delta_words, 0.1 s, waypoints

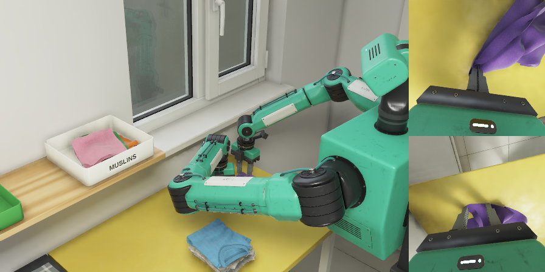R 157 1114 1679, 0 100 0, 70 0 -72, 42. L 54 1098 1511, 5 100 -3, 100 -5 6, 2. Base. Camera 1907, 0 49 87, 100 0 0

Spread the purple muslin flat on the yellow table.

R down 3 close 9 L right 0 tipaway 0 open 2 B501500501
